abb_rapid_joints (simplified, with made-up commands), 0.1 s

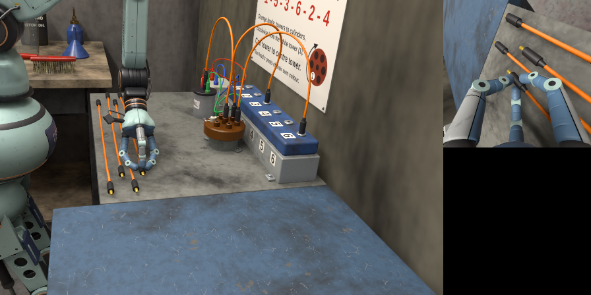R joints 4 45 133 -96 46 3, 328 -207 16, 0 -72 -69, 0 69 -72, 14, tips 0 -15 146, 15 4 145, -14 5 146. Torso joints 322. Base. Camera 192 -1217 552, 30 86 -42, 95 -29 8
MoveAbsJ [4.3,45.2,132.8,-96.2,46.2,2.9], v10, fine, tool0;
g_MoveTo 14.5;
Set_thumb [0.0,-14.9,146.5];
Set_index [15.2,4.1,144.9];
Set_middle [-14.1,5.5,146.3];
Set_torso [322.0];
Set_base [0.0,0.0,0.0];

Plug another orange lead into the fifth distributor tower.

MoveAbsJ [4.5,45.6,132.7,-96.9,46.3,3.5], v30, fine, tool0;
g_MoveTo 0.0;
Set_thumb [0.0,-1.9,140.5];
Set_index [-0.8,-0.9,137.9];
Set_middle [1.9,-1.5,137.3];
Set_base [-0.1,0.0,0.0];
